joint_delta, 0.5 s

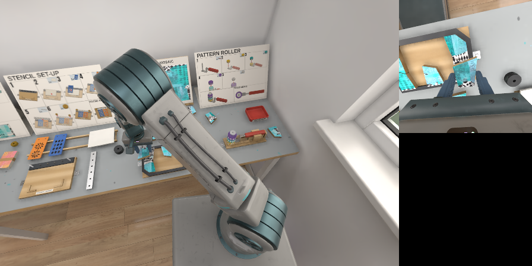R joints -54 42 -13 107 17 33 30, 415 352 875, 0 1 -100, -1 100 1, 44. Torso joints 563. Base. Camera -4 143 1564, 58 -6 -82, -10 -99 0

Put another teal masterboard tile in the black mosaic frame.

R670462540620477411314499 B500500500
